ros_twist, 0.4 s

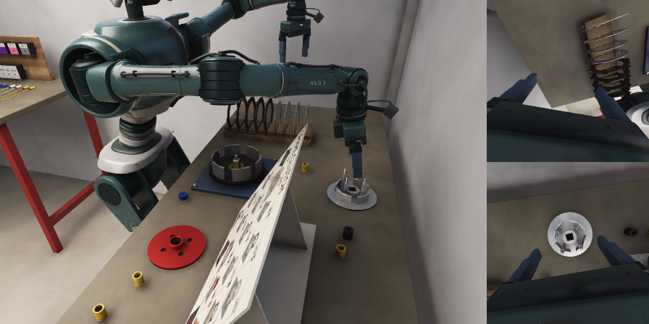R 635 -66 109, 20 1 -98, 9 -100 1, 106. L 403 378 261, 0 0 -100, -54 -84 0, 110. Base. Camera 568 -801 531, -26 81 -52, 96 28 -3

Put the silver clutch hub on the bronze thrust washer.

right_twist: {linear: {x: 0.004, y: -0.003, z: -0.010}, angular: {x: 0.01, y: 0.01, z: 0.03}}
right_gripper: {position: 0.106}
left_twist: {linear: {x: 0.000, y: 0.000, z: 0.000}, angular: {x: 0.00, y: 0.00, z: 0.00}}
left_gripper: {position: 0.110}
cmd_vel: {linear: {x: 0.000, y: 0.000}, angular: {z: 0.000}}
